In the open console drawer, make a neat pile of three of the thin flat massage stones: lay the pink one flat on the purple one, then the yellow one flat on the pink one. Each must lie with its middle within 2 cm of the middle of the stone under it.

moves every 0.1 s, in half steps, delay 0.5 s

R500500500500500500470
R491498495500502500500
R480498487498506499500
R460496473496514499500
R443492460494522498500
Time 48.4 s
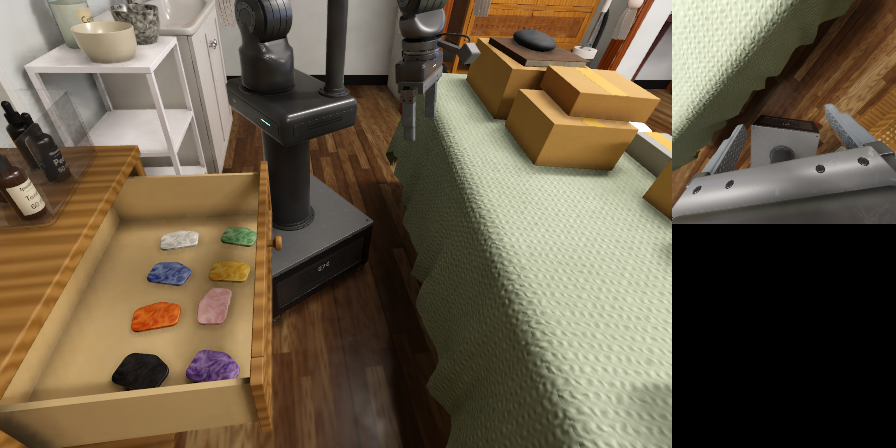C540 R547573417517598494448504415110e494449483

R424488448494526498500
R414488442494528498500
R407490437494528498500
R407488437492528497500
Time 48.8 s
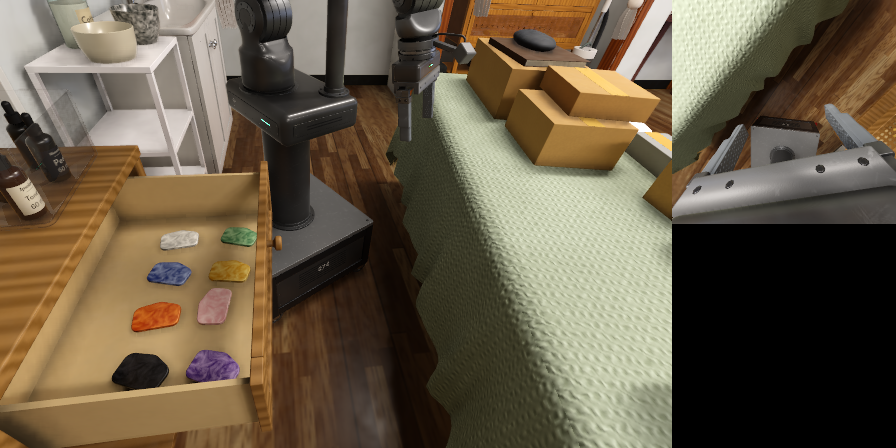C540 R543573414517598492444503417105e493448483

R406490435492528497500
R404492437492530497500
R404496437494530498500
R407496437493530499500
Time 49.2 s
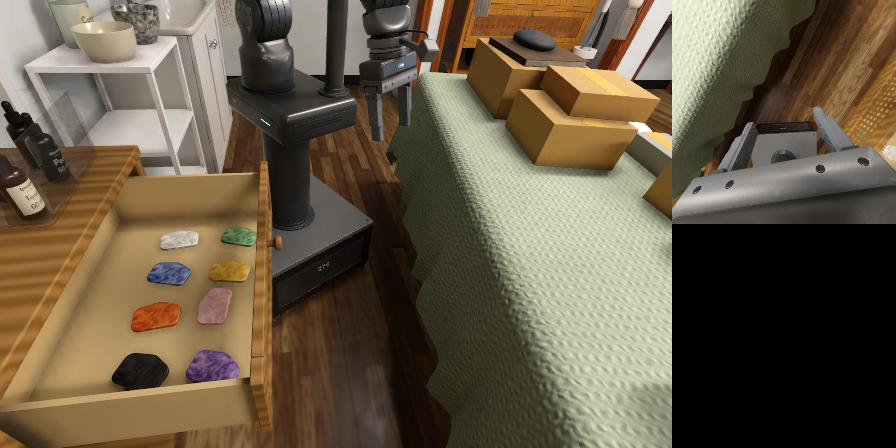C540 R526570403517597484429501429080e487447482

R407498437493528499500
R407502437492528497500
R406506435492528497500
R406510435491530498500
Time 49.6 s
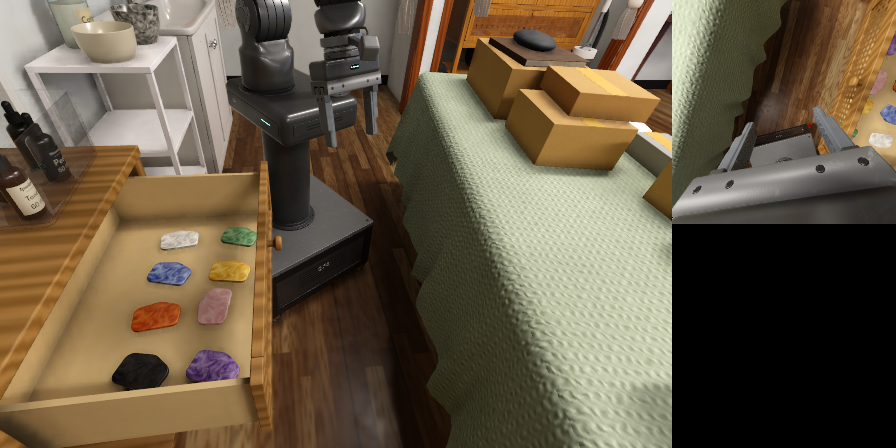C540 R506569390515596476416500446080e482446478

R407516437493530499500
R409524438494528498500
R412530438492528497500
R413538439491528498500
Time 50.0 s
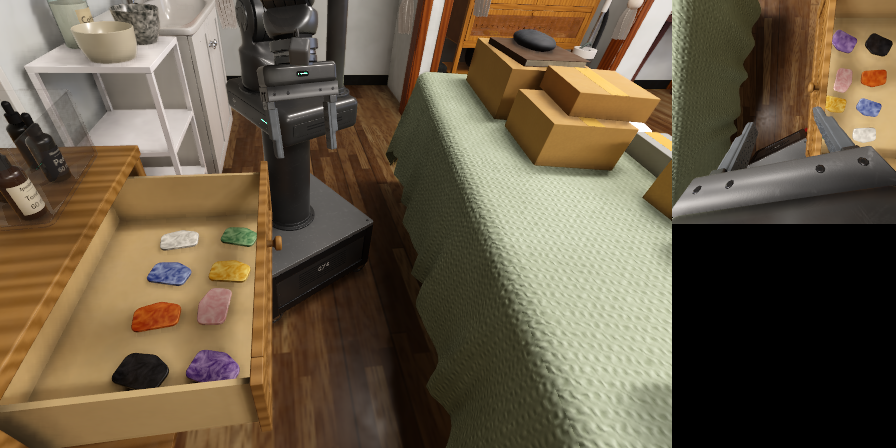C540 R485569375510594468406499467080e479448472

R419550444493524499500
R425562446496518499500
R435574453497512498500
R447586461
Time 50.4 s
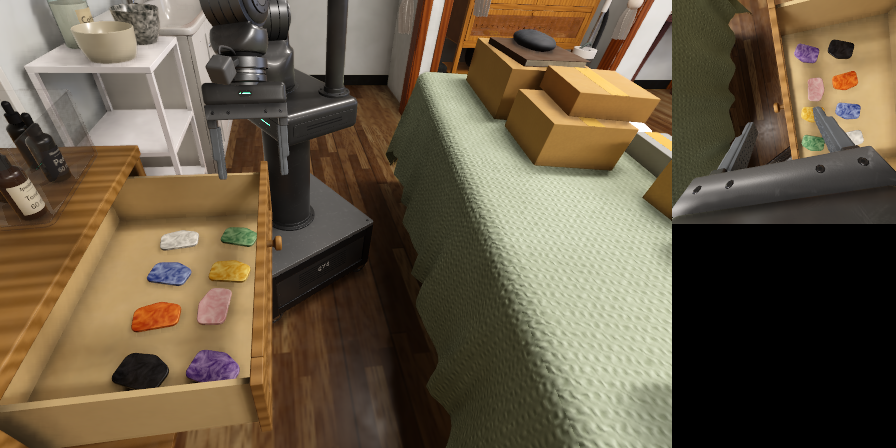C540 R468574364505593463401499484080e476453461

R460594471
R473600476
R482598484499500502500
R490590490
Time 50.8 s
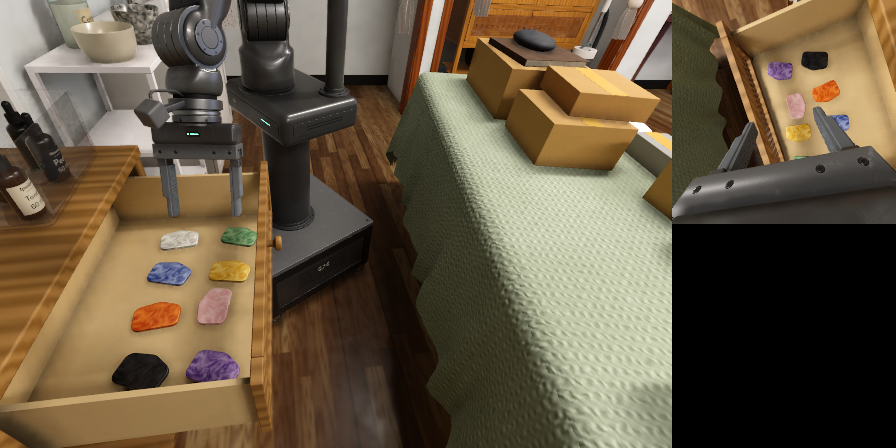C540 R452586352501591459400500498080e470463446

R495576496
R497560498
R498542499
R500528500
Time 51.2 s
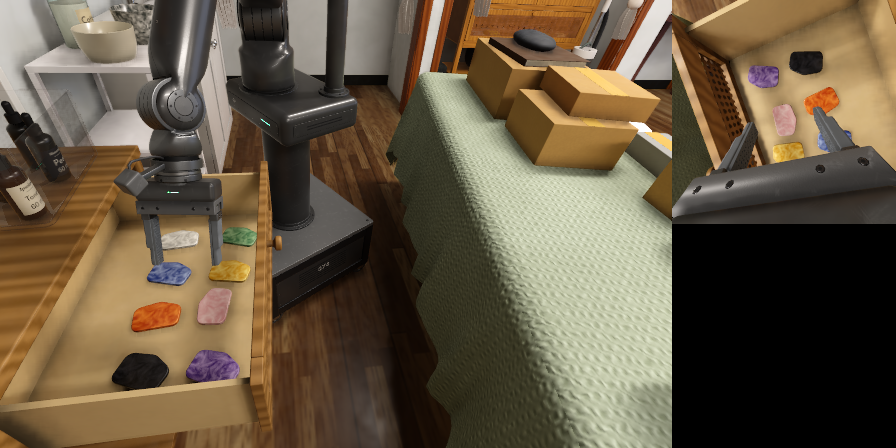C540 R446607347501591459400500499080e460475433

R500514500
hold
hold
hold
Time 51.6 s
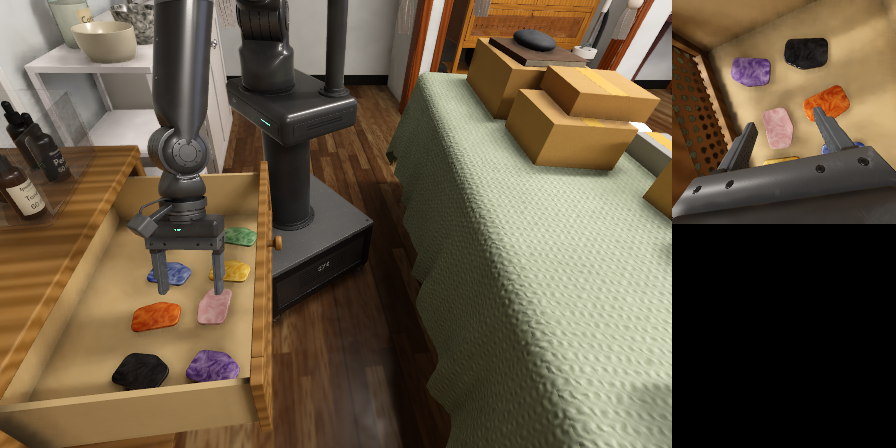C540 R445620347500591459400500499080e454483427

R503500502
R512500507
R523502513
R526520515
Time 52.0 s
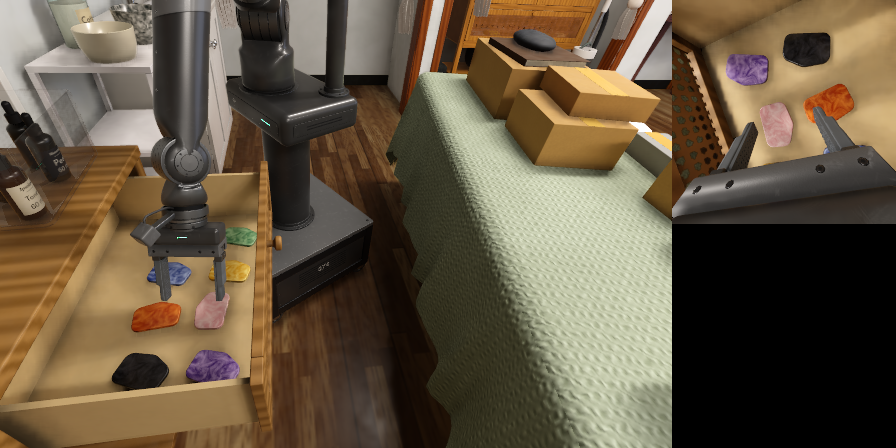C540 R445622347500591459400500499080e452485426

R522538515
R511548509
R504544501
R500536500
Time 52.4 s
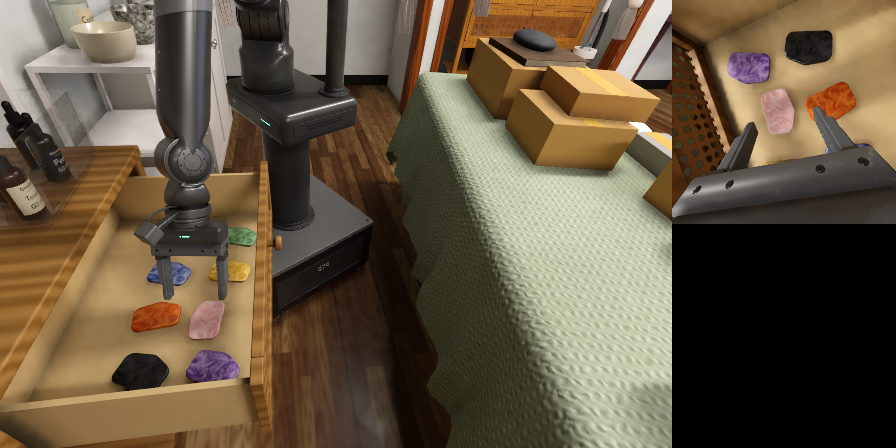C540 R448623348500591459400500499080e453484427

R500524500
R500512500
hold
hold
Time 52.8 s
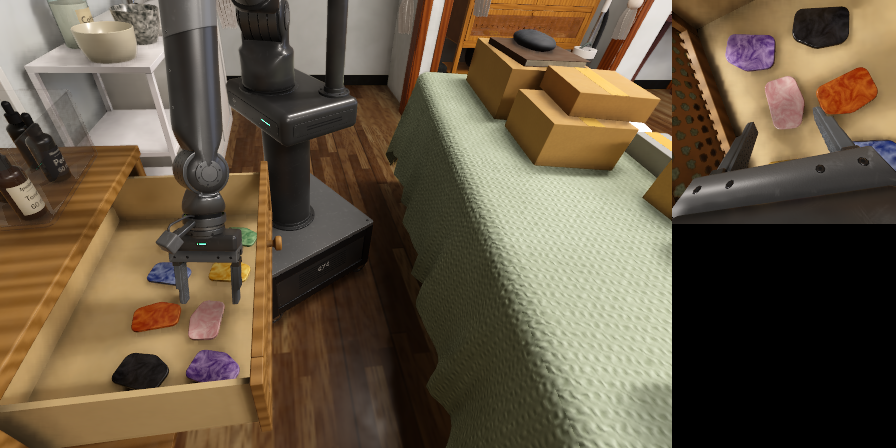C540 R450631350500591459400500499080e449490423

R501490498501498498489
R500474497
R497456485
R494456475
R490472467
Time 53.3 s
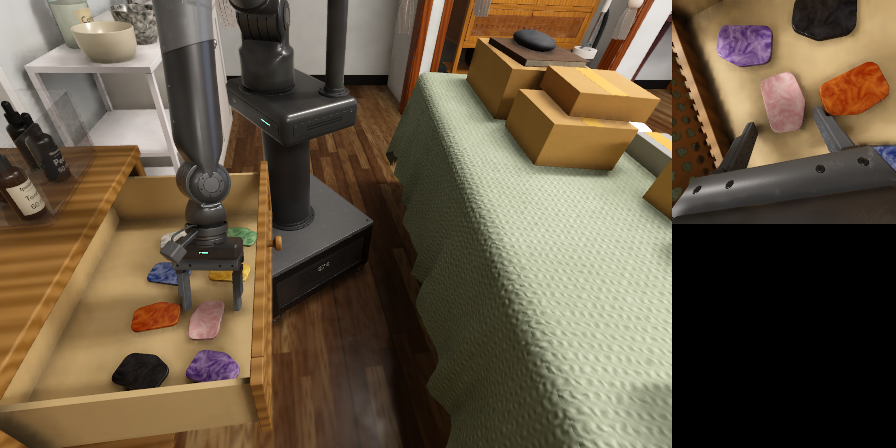C540 R450634350500591459400500499080e447492422

R492494468
R493510479
R499512489499498502500
hold
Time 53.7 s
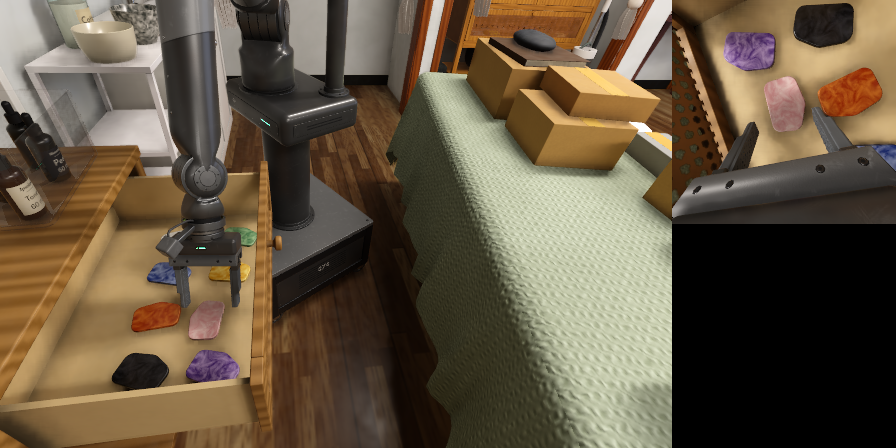C540 R450628348501591459400500498069e453488424

R500502500
hold
hold
R500508500
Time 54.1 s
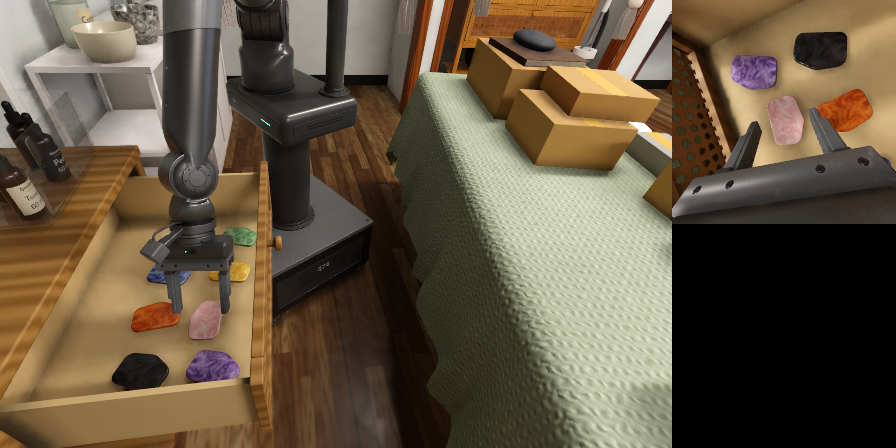C540 R448627342501591459400500497069e456490423

R502518501500502500500
R502526501
R503526500
R500522500
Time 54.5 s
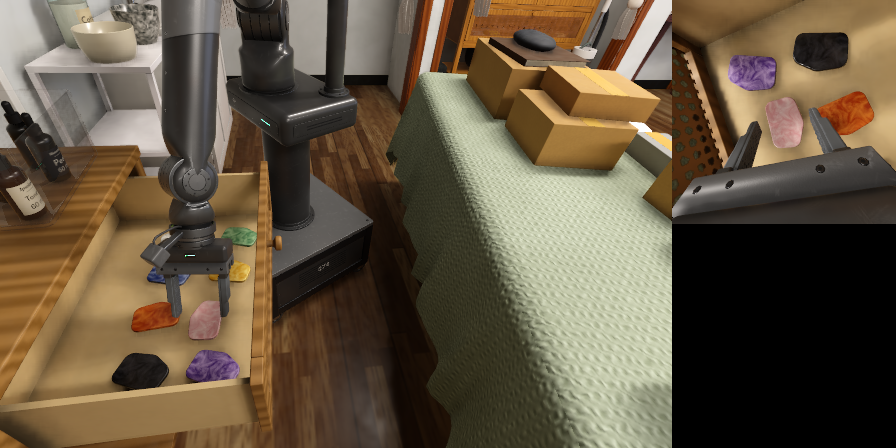C540 R448628342501591459400500497069e455490423

R498516499
R498506499
hold
hold
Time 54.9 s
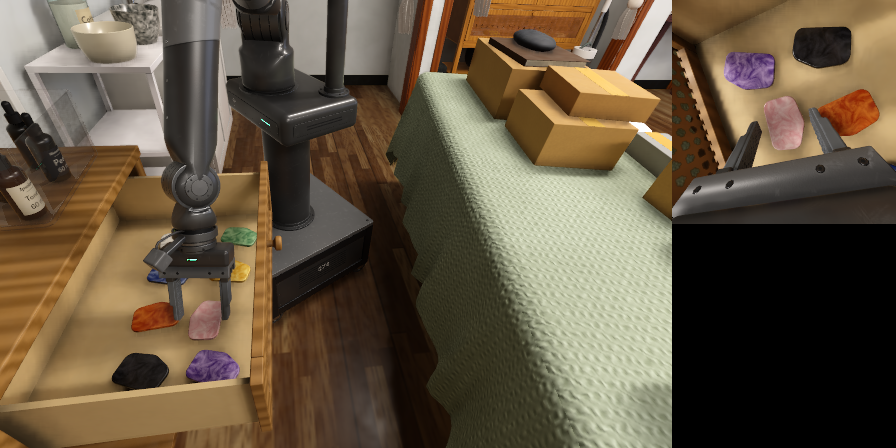C540 R448631342501591459400500498069e454494421

R500502500498500499460
R500498500498500499460
R500498500501500498460
hold
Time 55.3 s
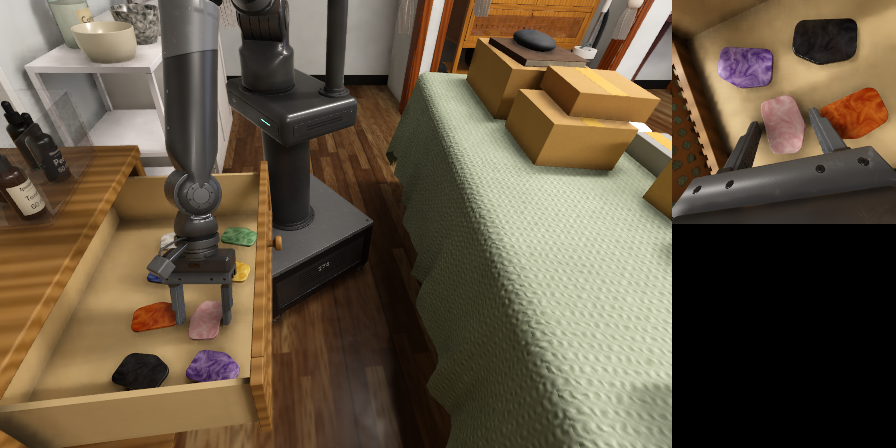C540 R448634342501591459400500498069e453495420

R500500500500500500460
R500500500500500500460
R500500500500500500490
R500500500500500500490
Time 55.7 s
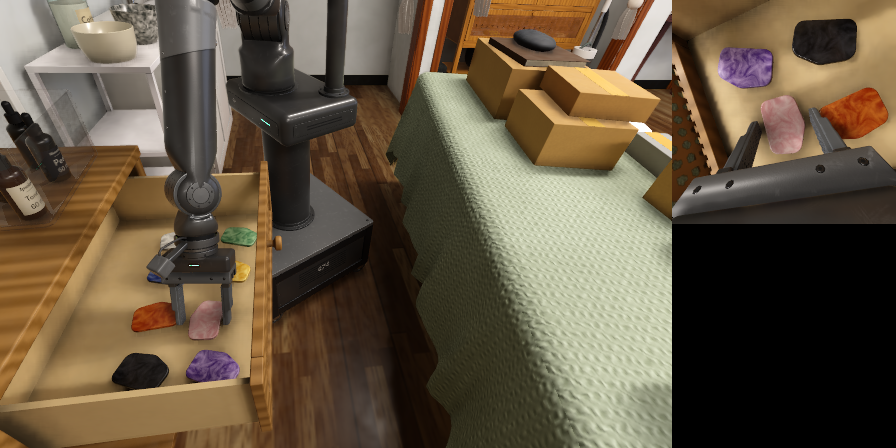C540 R448634342501591458400500498067e452495420

R500496500500500500490
R500492500
R501484498
R501480498500498500500
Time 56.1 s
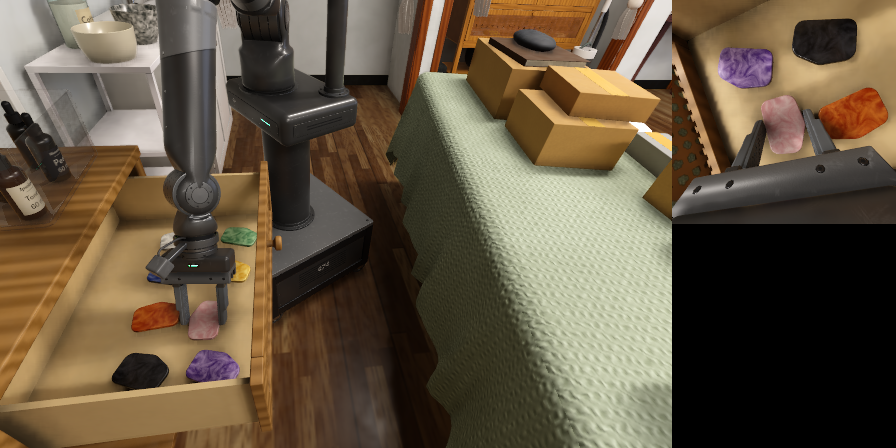C540 R448634342501591459400500498054e452495420

R504476495500492500500
R503474492499482502500
R505474484499472502500
R510476475500466500500
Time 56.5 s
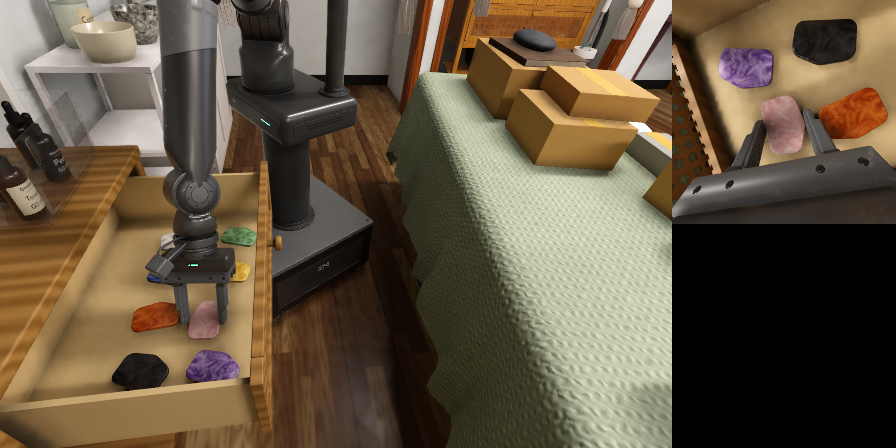C540 R448633342501591459400500498054e453494421

R515482466500464500500
R515486461500462500500e476520491
R517492460500462500500
R515496461498462499500
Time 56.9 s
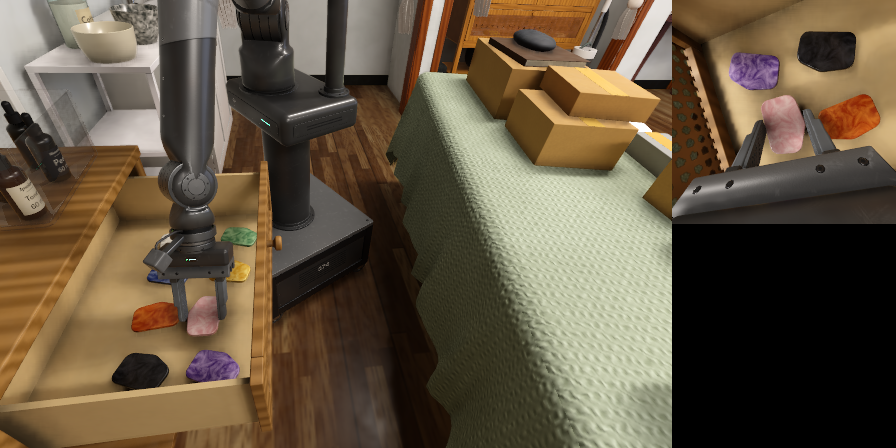C540 R449628341504591459401500489054e452491422

R516500464498462499500
R513502467500462500500
R516502470500462500500
R511504473500464500500
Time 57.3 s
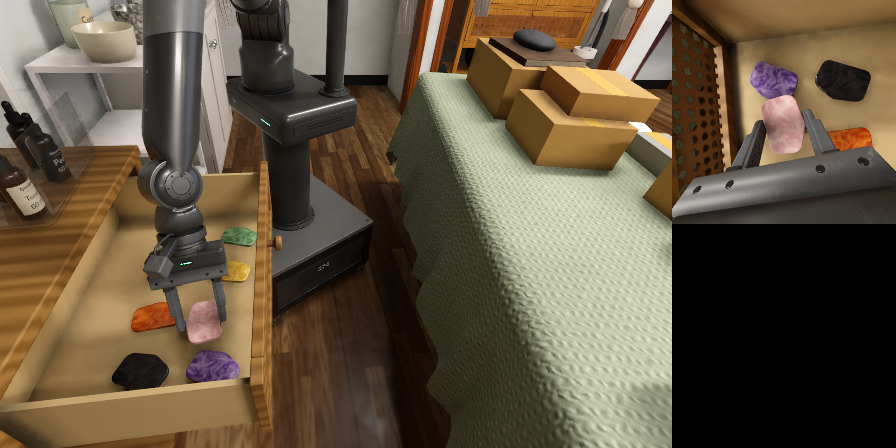C540 R452624334515591462407500463054e448495421

R509506476498464499500
R511506480498462499500
R508508486500462500500
R506508489500462500500
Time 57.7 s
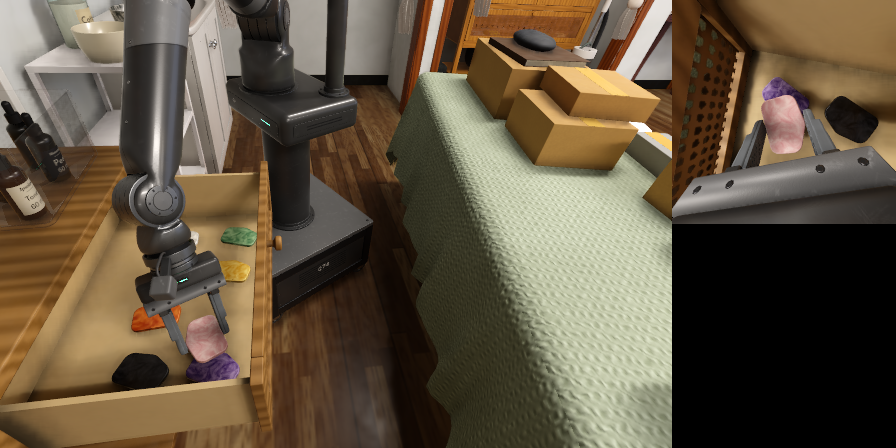C540 R455625326525591467421500439054e445502418

R505508494500464500500
R502508497499464502500
R504506498499470502500
R503504500500480500500
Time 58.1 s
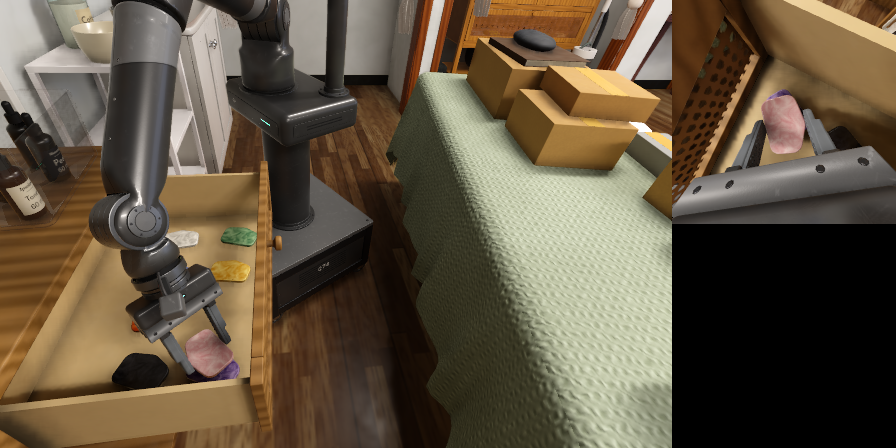C540 R457626322534591476443500418054e442511415

R502502501500488500500
hold
hold
R500508500
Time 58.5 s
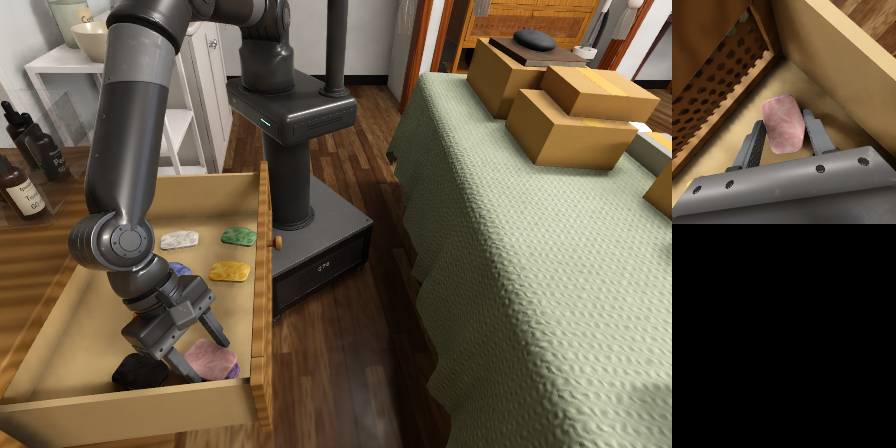C540 R458628321538591485463500407054e440519413

R500516500501500498500
R500516500
R498510499500500500526
R500504500
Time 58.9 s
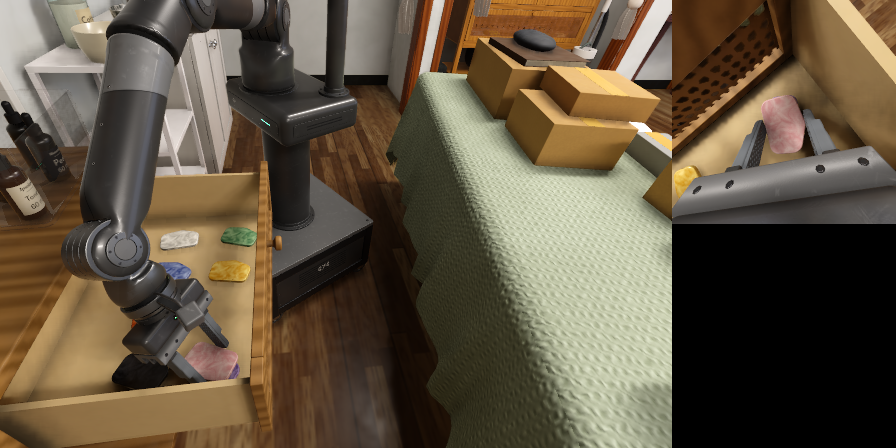C540 R459629321539591487470500405054e440520413

hold
R500500500
hold
hold
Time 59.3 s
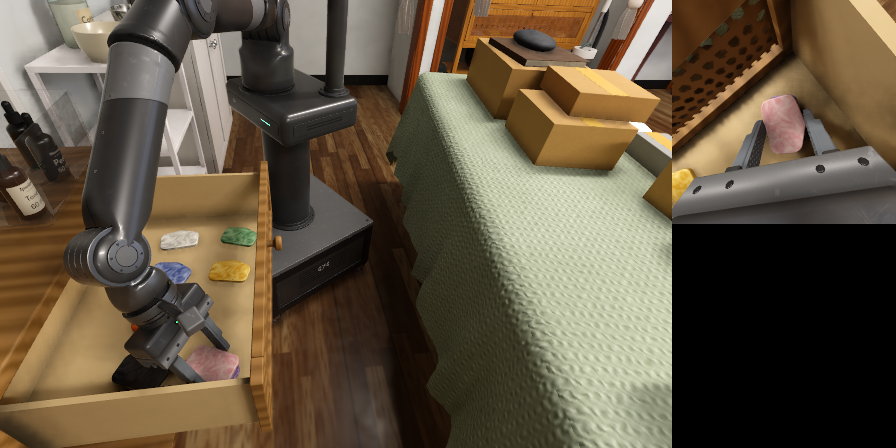C540 R459631321540591488470500405054e440523412

hold
hold
hold
hold
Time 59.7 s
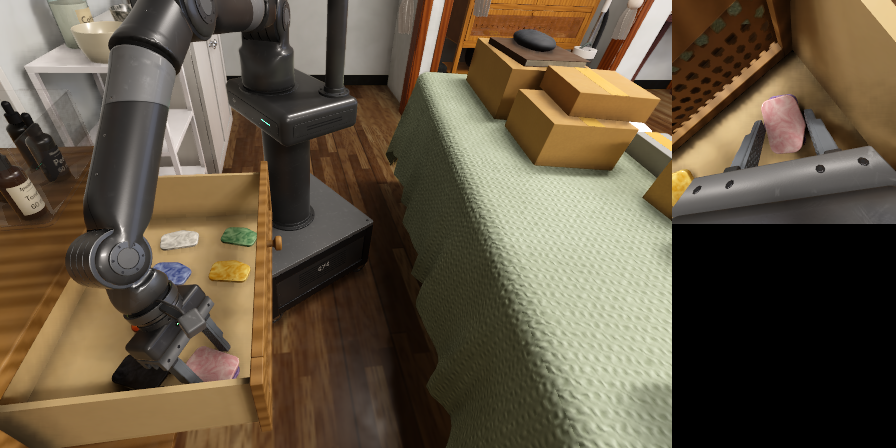C540 R458632320540591488470500405065e440523412

R499484504
R498470512
R497464533500498500500
R496472560500496500500
R494478582500492500500
